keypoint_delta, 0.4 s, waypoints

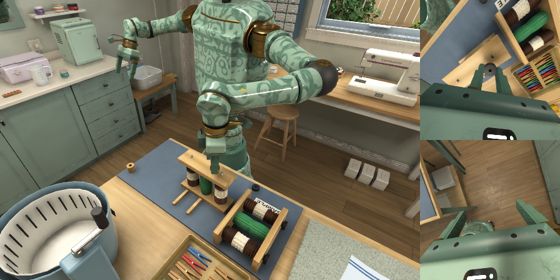R -410 430 1061, -30 90 -32, -73 0 68, 110. L 13 466 475, 0 100 -1, 3 -1 -100, 25. Base. Camera 650, 0 62 79, 100 0 0

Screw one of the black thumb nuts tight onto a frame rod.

R500500500 L521515500499499526501499475 B500500500
